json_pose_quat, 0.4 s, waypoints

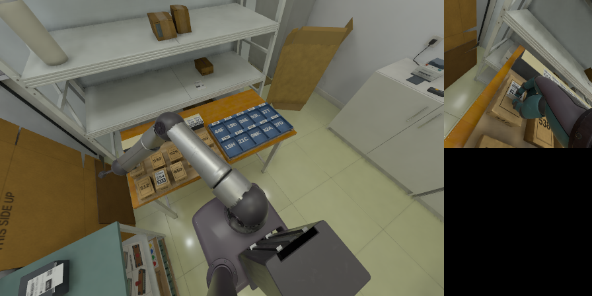R 596 385 823, 3 0 -100, 100 0 3, 0, tips 19 49 120, 21 63 125, 7 44 74, -10 40 66, -21 39 60. Base. Camera 6 122 1618, 49 -27 -83, -47 -88 0
{"arm": {"position": [0.596, 0.385, 0.823], "rotation": [0.010, 0.708, 0.706, 0.009], "gripper": 0.000, "thumb": [0.019, 0.049, 0.120], "index": [0.021, 0.063, 0.125], "middle": [0.007, 0.044, 0.074], "ring": [-0.010, 0.040, 0.066], "little": [-0.021, 0.039, 0.060]}, "base": [0.000, 0.000, 0.000]}

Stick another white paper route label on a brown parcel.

{"arm": {"position": [0.594, 0.385, 0.819], "rotation": [-0.045, 0.707, 0.705, -0.042], "gripper": 0.024, "thumb": [0.012, 0.011, 0.123], "index": [0.022, 0.066, 0.126], "little": [-0.021, 0.039, 0.059]}}
